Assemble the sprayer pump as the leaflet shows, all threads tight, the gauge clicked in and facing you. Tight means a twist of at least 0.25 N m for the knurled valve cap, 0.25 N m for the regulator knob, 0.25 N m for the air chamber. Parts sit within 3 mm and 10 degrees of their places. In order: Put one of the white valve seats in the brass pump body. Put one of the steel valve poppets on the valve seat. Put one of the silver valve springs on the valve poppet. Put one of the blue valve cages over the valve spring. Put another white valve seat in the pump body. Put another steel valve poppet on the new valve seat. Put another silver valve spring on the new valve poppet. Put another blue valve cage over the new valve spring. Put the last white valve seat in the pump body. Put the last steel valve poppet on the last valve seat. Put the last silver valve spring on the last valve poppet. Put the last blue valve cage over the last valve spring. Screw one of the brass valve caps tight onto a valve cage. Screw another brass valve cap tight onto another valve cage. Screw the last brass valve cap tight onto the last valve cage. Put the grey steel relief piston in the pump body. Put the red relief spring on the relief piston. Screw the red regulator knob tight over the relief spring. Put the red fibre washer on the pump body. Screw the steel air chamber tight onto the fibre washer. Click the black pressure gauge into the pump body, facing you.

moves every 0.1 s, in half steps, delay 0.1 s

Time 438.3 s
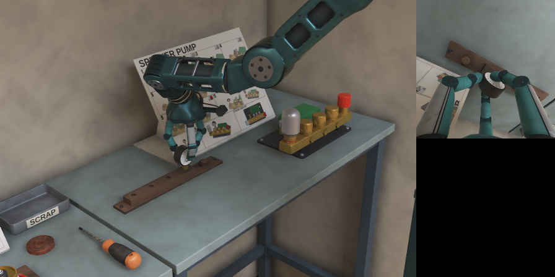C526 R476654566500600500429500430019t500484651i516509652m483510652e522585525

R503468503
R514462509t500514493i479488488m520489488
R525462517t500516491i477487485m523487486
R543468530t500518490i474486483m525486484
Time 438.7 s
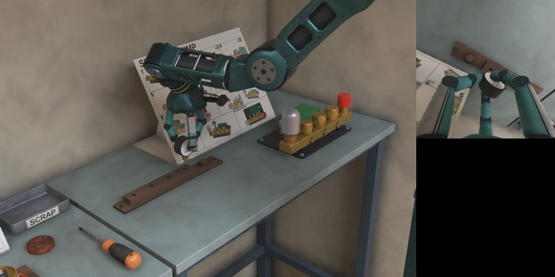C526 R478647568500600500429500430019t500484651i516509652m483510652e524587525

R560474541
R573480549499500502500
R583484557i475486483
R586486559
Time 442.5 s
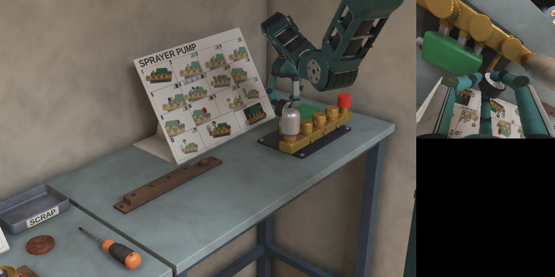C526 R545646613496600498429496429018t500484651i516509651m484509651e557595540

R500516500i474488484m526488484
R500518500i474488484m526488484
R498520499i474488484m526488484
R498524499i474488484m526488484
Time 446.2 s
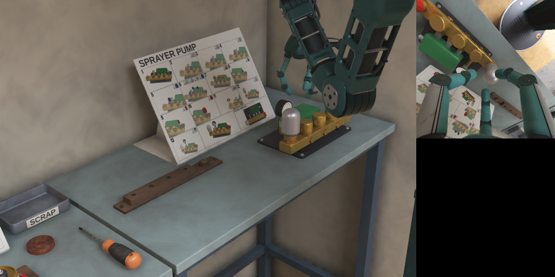C526 R552624585499600500452499412042t500471652i525515653m475515652e564604520

R516478426500478497500
R512486448498484499500
R506492471
R503498490
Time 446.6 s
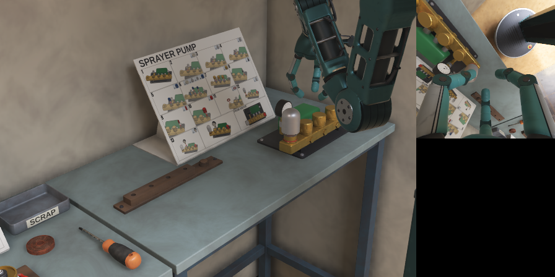C526 R554620573500600500463500407042t500471652i525515653m475515652e568606511

R501500498500498500500
hold
hold
hold
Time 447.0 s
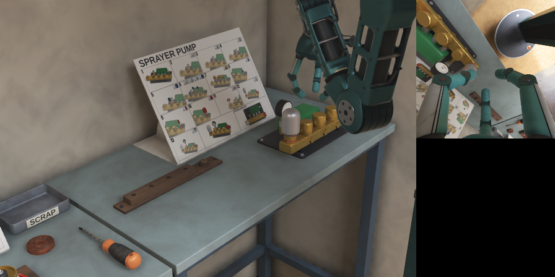C526 R555620573500600500464500407042t500471652i525515653m475515652e568606510

hold
hold
hold
hold
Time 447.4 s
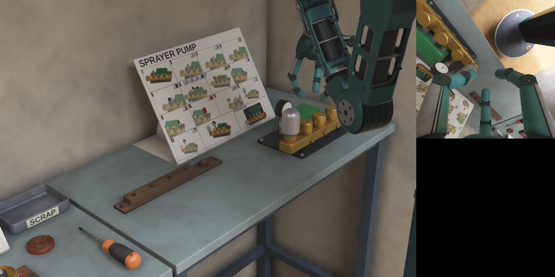C526 R555620572500600500464500407042t500471652i525515653m475515652e568606510

hold
hold
hold
hold
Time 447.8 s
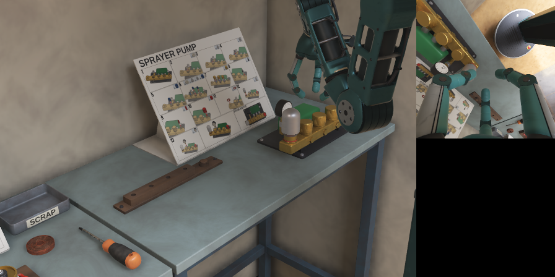C526 R555620572500600500464500407042t500471652i525515653m475515652e568606510

done
